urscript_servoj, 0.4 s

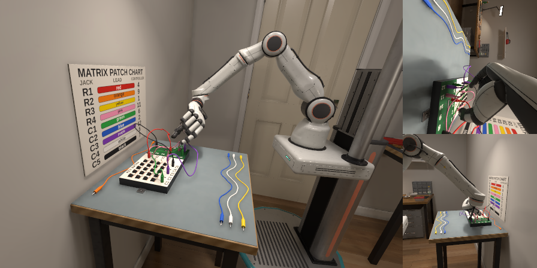R joints 14 38 97 -87 -87 12, 685 87 102, 62 46 -63, -55 83 7, 46, tips 22 21 176, 21 114 178, 9 62 106, -14 58 91, -31 56 82. Torso joints 516. Base. Camera 587 861 413, 0 -94 -34, -100 -3 9
servoj([0.2450, 0.6635, 1.6938, -1.5135, -1.5164, 0.2145])
rq_move(169)
set_thumb([0.022, 0.021, 0.176])
set_index([0.021, 0.114, 0.178])
set_middle([0.009, 0.062, 0.106])
set_ring([-0.014, 0.058, 0.091])
set_little([-0.031, 0.056, 0.082])
set_torso([0.516])
set_base([0.000, 0.000, 0.0000])

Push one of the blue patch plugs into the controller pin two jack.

servoj([0.2216, 0.5262, 1.5770, -1.7929, -1.7417, 0.7898])
rq_move(168)
set_thumb([0.021, 0.020, 0.176])
set_index([0.021, 0.113, 0.178])
set_ring([-0.014, 0.057, 0.094])
set_little([-0.030, 0.056, 0.084])
